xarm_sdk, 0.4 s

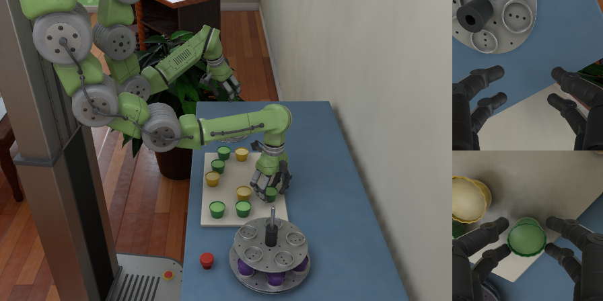R 529 -16 41, 0 0 -100, 71 70 0, 42, tips 19 -29 146, 18 29 147, -18 29 147, -18 -29 146. L 343 452 111, 21 27 -94, -79 61 0, 54, tips 19 35 147, 18 -35 147, -18 -34 147, -18 34 147. Base. Camera 518 -1054 919, -9 81 -58, 99 12 0
right.set_servo_cartesian([529.3, -16.2, 41.0, 180.0, -0.1, 134.6])
right.set_gripper_position(282)
right.move_thumb(18.8, -28.7, 146.5)
right.move_index(18.4, 29.2, 146.8)
right.move_middle(-18.4, 29.2, 146.7)
right.move_ring(-18.4, -29.1, 146.5)
left.set_servo_cartesian([343.5, 452.2, 111.0, -179.9, 20.1, -127.7])
left.set_gripper_position(363)
left.move_thumb(18.6, 34.7, 146.6)
left.move_index(18.4, -35.1, 146.8)
left.move_middle(-18.4, -33.9, 146.6)
left.move_ring(-18.4, 33.9, 146.5)
base.move(0.0, 0.0, 0.0)

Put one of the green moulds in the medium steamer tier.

right.set_servo_cartesian([529.3, -16.4, 41.1, 179.9, -0.1, 134.6])
right.set_gripper_position(209)
right.move_thumb(18.8, -23.7, 146.5)
right.move_index(18.4, 24.2, 146.8)
right.move_middle(-18.4, 24.2, 146.7)
right.move_ring(-18.4, -24.1, 146.5)
left.set_gripper_position(361)
left.move_thumb(18.6, 34.5, 146.6)
left.move_index(18.4, -35.6, 146.8)
left.move_middle(-18.4, -33.8, 146.5)
left.move_ring(-18.4, 33.8, 146.5)
